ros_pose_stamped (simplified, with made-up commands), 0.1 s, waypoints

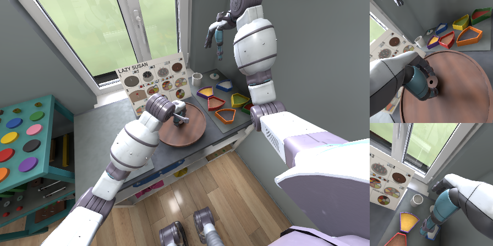R 809 -437 323, -1 0 -100, 100 0 -1, 119, tips 21 -14 152, 30 130 154, 6 130 155. L 581 -142 107, 0 0 -100, -77 63 0, 38, tips 21 -28 153, 33 -86 155, 8 -86 154. Base. Head -22 56. Camera 203 -26 672, 51 -20 -83, -37 -93 0
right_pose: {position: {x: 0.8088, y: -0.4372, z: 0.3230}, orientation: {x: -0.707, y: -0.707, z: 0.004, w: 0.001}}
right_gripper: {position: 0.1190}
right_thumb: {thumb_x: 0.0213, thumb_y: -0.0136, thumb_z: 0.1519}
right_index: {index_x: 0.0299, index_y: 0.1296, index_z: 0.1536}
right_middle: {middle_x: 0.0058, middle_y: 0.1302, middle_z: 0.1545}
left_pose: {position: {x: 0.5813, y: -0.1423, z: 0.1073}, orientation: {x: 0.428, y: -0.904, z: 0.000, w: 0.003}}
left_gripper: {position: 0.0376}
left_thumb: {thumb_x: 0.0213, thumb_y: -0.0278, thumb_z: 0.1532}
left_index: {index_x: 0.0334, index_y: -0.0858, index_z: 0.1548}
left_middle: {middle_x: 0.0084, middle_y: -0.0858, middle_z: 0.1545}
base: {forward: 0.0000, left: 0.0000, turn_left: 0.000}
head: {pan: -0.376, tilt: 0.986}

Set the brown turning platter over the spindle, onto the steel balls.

right_pose: {position: {x: 0.8081, y: -0.4371, z: 0.3227}, orientation: {x: -0.707, y: -0.707, z: 0.000, w: 0.000}}
right_thumb: {thumb_x: 0.0212, thumb_y: -0.0135, thumb_z: 0.1519}
left_pose: {position: {x: 0.5816, y: -0.1424, z: 0.1004}, orientation: {x: 0.431, y: -0.902, z: -0.002, w: -0.002}}
left_gripper: {position: 0.0228}
left_thumb: {thumb_x: 0.0235, thumb_y: -0.0536, thumb_z: 0.1470}
left_index: {index_x: 0.0318, index_y: -0.0721, index_z: 0.1515}
left_middle: {middle_x: 0.0081, middle_y: -0.0733, middle_z: 0.1502}
base: {forward: 0.0001, left: 0.0003, turn_left: 0.000}
head: {pan: -0.373, tilt: 0.986}
